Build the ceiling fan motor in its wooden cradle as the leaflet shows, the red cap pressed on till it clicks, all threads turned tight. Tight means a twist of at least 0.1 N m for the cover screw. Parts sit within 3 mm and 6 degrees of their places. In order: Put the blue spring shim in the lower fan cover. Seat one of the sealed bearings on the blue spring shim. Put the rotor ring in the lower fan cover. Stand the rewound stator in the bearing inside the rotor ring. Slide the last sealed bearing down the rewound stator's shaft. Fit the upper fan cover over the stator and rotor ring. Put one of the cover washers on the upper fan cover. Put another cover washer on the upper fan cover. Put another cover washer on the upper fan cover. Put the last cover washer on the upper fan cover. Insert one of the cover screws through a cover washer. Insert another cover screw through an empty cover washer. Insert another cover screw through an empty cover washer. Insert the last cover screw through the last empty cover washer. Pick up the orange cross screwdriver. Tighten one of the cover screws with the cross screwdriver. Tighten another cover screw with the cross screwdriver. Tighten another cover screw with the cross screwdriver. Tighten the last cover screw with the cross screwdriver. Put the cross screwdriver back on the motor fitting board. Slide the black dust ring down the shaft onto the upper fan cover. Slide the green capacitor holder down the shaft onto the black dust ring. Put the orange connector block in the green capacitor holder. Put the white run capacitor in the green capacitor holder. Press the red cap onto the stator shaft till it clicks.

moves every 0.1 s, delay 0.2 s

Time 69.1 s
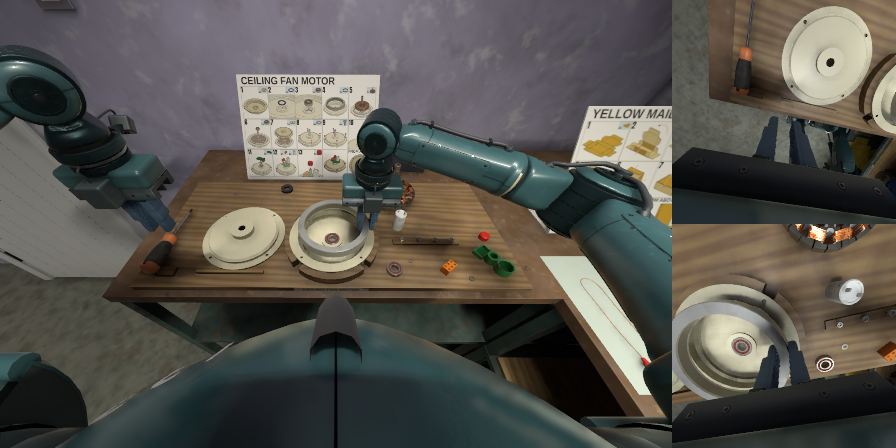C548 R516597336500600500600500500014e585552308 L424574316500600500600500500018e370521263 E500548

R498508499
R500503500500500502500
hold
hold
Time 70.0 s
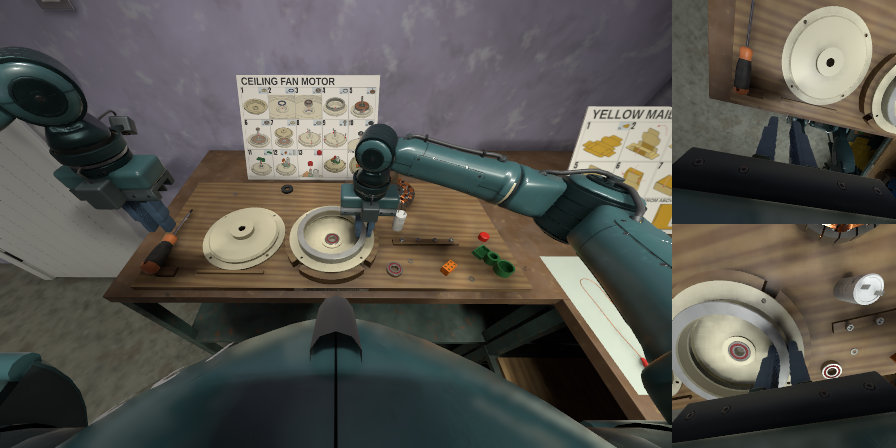C548 R515603335499600500600501500014e585554307 L424574316500600500600500500018e370522263 E500548

hold
R500499500
R501489502
R504478507
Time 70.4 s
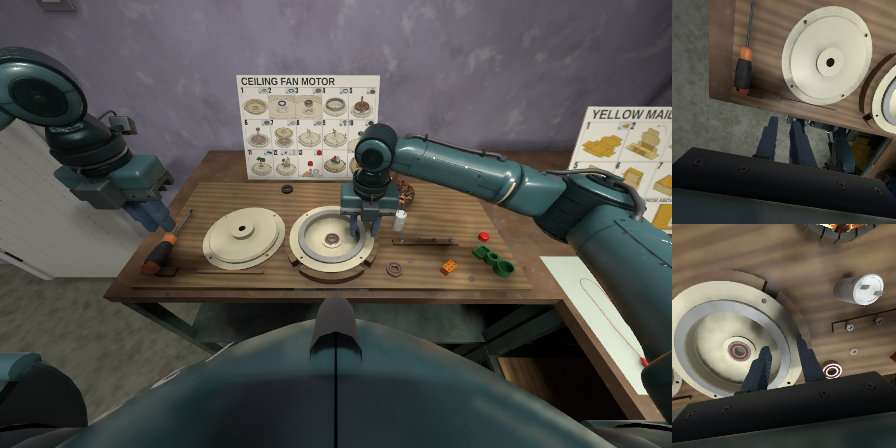C548 R515603335499600500600501500036e585554307 L424574316500600500600500500018e370522263 E500548

R512474519
R519475531
R523477537
R524479538
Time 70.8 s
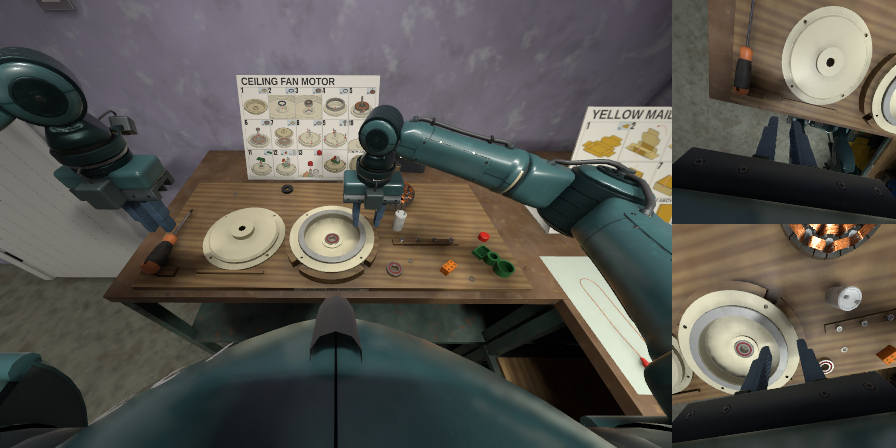C548 R517595339499600500600501500036e585551308 L424574316500600500600500500018e370522263 E500548

R523479539
R523479539
R523480538
R523481537
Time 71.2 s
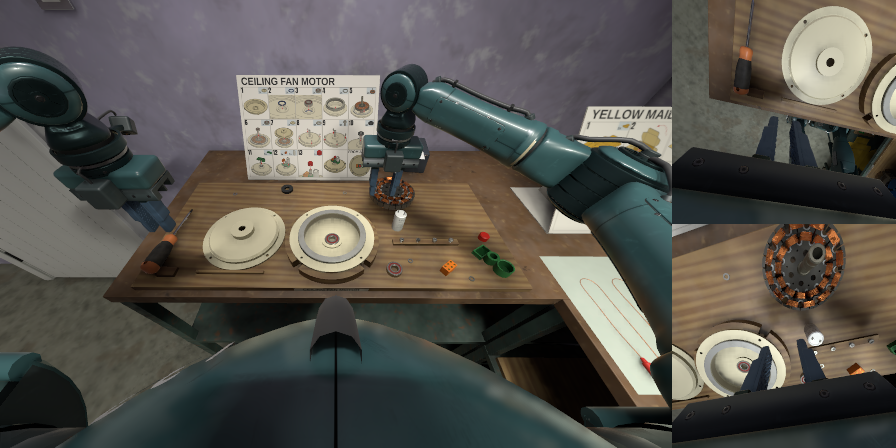C548 R527585356499600500600501499036e585545309 L424574316500600500600500500018e370522263 E500548

R520483533
R516487527
R510497518
R505506510
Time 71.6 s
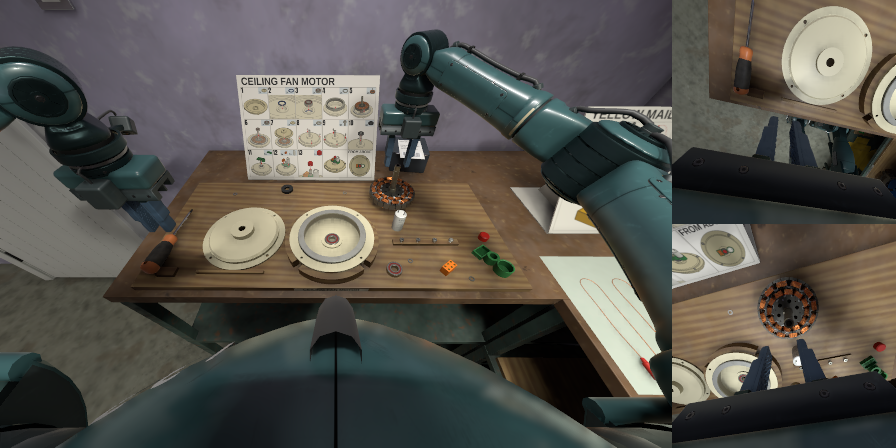C548 R537577372499600499600501499036e579538311 L424574316500600500600500500018e370522263 E500548

R503506504
hold
hold
hold
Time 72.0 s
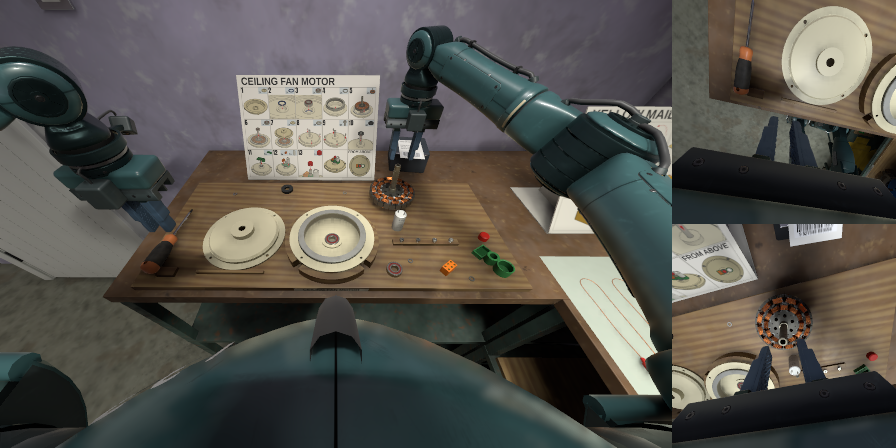C548 R540577377499600500600501499036e576537312 L424574316500600500600500500018e370522263 E500548

hold
R499512500500500499500e500502501
R498523500e501506500
R498529501e500513500
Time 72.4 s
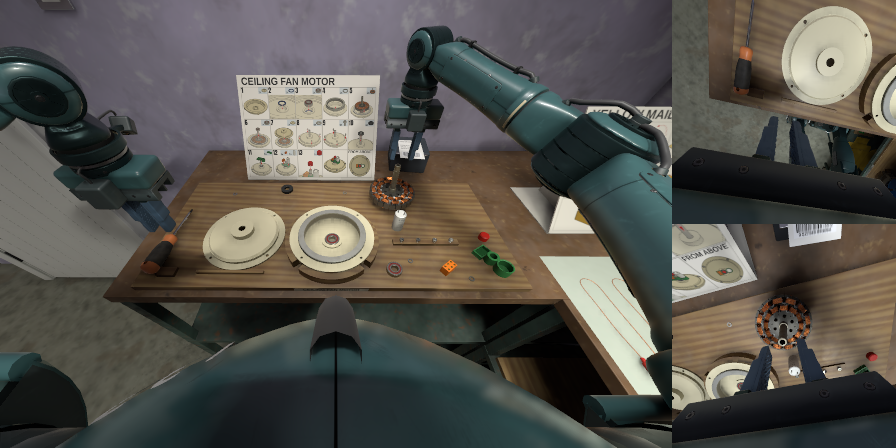C548 R540578377500600500600500499036e576537312 L424574316500600500600500500018e370522263 E500548

R499529500e502514499
R500524500e501513499
R501517500e501510499
R500509500e500505500
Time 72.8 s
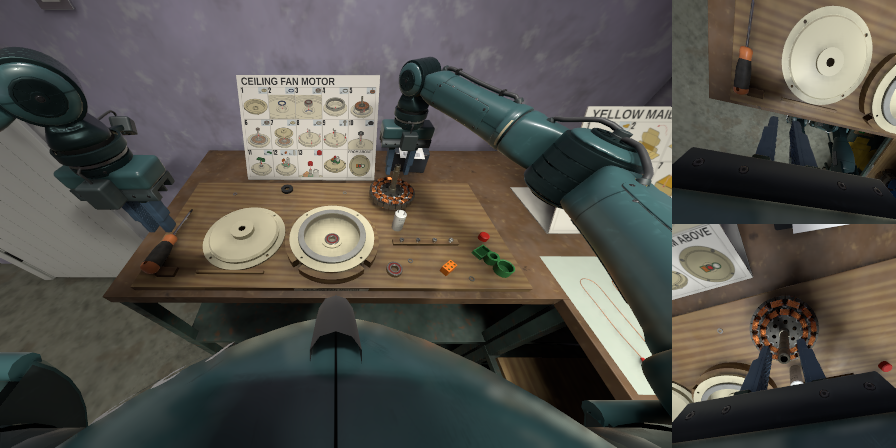C548 R539590377500600500600500500036e576541312 L424574316500600500600500500018e370521263 E500548

Re500502500
hold
R500500500
hold
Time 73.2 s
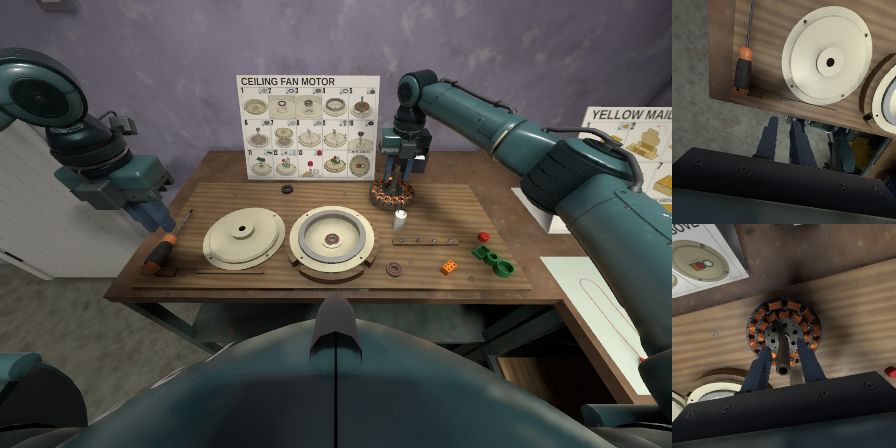C548 R539594377500600500600500500036e577544312 L424574316500600500600500500018e370522263 E500548

hold
R500500500500500500464
hold
hold
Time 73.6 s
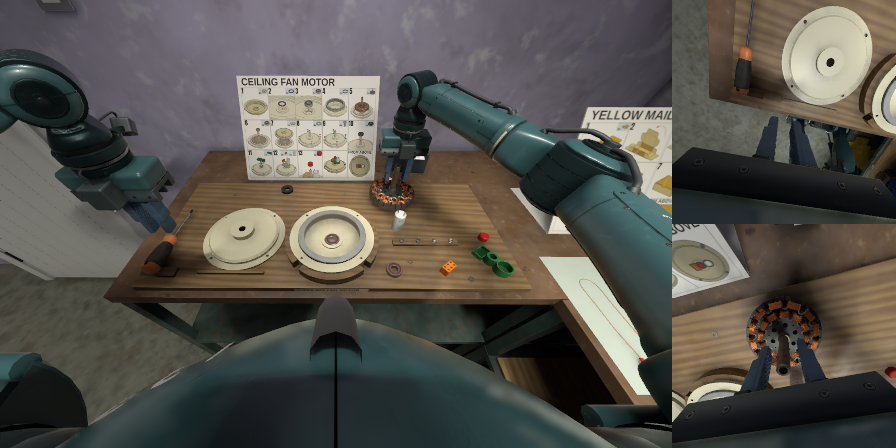C548 R539594377500600500600500500034e577545312 L424574316500600500600500500018e370522263 E500548

hold
hold
hold
hold
